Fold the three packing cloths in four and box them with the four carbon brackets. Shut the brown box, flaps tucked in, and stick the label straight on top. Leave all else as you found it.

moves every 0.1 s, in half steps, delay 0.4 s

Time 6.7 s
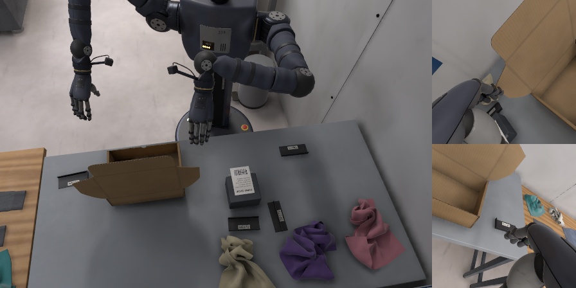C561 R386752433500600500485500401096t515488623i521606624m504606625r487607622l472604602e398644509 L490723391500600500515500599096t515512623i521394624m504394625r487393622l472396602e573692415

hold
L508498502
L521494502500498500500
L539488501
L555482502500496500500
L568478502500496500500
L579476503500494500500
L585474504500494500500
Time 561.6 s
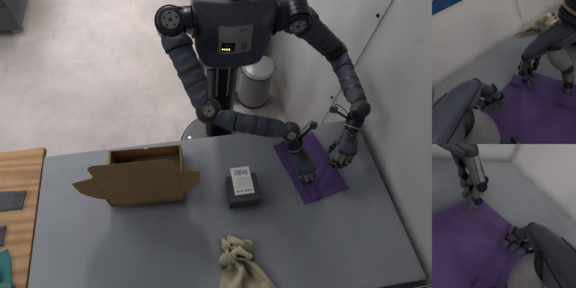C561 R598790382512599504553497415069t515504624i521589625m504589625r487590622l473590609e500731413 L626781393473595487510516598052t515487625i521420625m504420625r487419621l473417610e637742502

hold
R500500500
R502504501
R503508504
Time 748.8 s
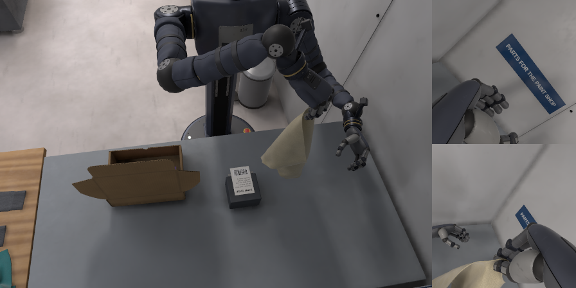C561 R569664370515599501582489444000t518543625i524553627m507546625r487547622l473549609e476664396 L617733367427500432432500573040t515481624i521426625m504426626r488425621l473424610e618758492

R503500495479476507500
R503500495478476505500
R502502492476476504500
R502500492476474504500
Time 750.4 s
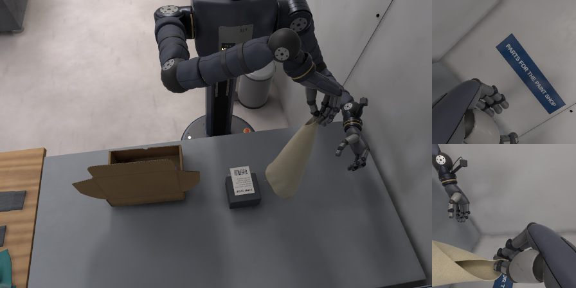C561 R572665361511583445598499518000t518543625i524553627m507546625r487547622l473549609e478665396 L617733367427500432432500573040t515481624i521426625m504426626r488425621l473424610e619758492

hold
hold
hold
hold
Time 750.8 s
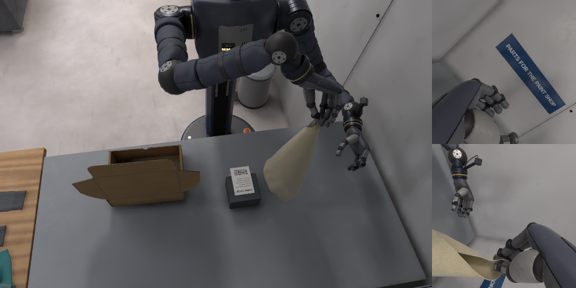C561 R572664360517575436595506532000t518543625i524553627m507545625r487547622l473549609e476666395 L617733367427500432432500573040t515481624i521426625m504426626r488425621l473424610e618758492

hold
hold
hold
hold
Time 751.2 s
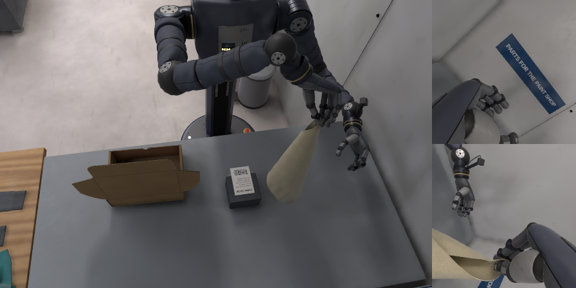C561 R572665360518574435594506533000t518543625i524553627m507545625r487547622l473549609e476667395 L617733367427500432432500573040t515481624i521426625m504426626r488425621l473424610e618758492

hold
hold
R500500500
hold
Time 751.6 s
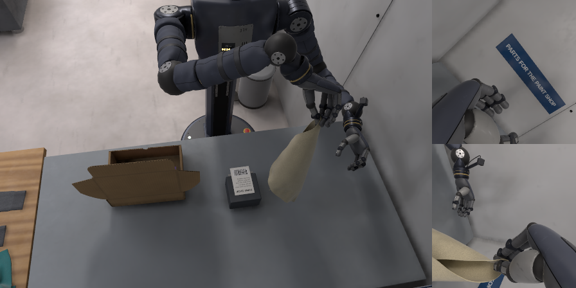C561 R572665360518574435594506533000t518543625i524553627m507545625r487547622l473549609e476667395 L617733367427500432432500573040t515481624i521426625m504426626r488425621l473424610e618758492

hold
hold
hold
hold
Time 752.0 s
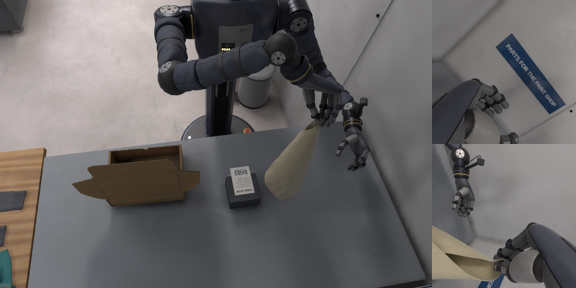C561 R572665360518574435594506533000t518543625i524553627m507545625r487547622l473549609e476667395 L617733367427500432432500573040t515481624i521426625m504426626r488425621l473424610e618758492

hold
hold
hold
hold
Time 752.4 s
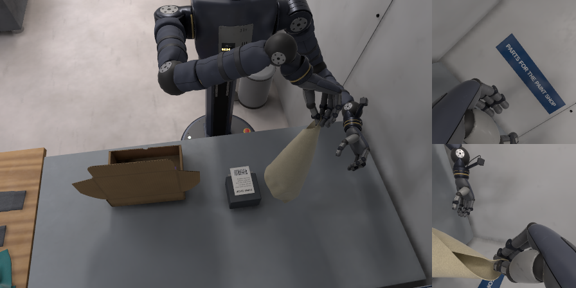C561 R572665359518574435594506533000t518543625i524553627m507545625r487547622l473549609e476667395 L617733367427500432432500573040t515481624i521426625m504426626r488425621l473424610e618758492

hold
hold
hold
hold
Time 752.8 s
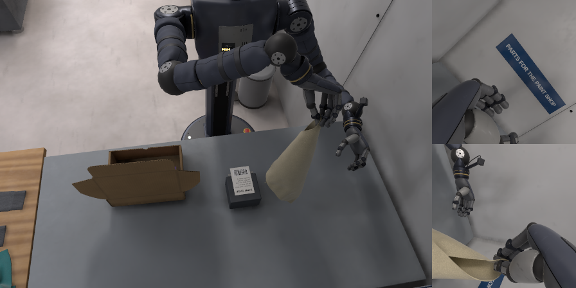C561 R572665359518574435594506533000t518543625i524553627m507545625r487547622l473549609e476667395 L617733367427500432432500573040t515481624i521426625m504426626r488425621l473424610e618758492

hold
hold
hold
hold
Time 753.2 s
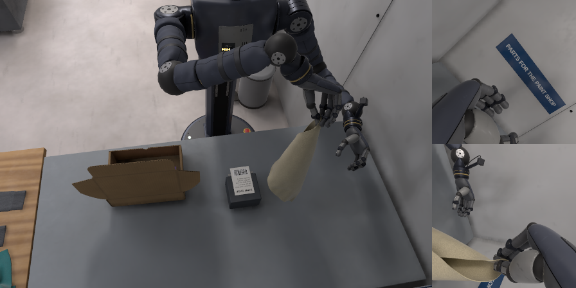C561 R572665359518574435594506533000t518543625i524553627m507545625r487547622l473549609e476667395 L617733367427500432432500573040t515481624i521426625m504426626r488425621l473424610e618758492

hold
hold
hold
hold
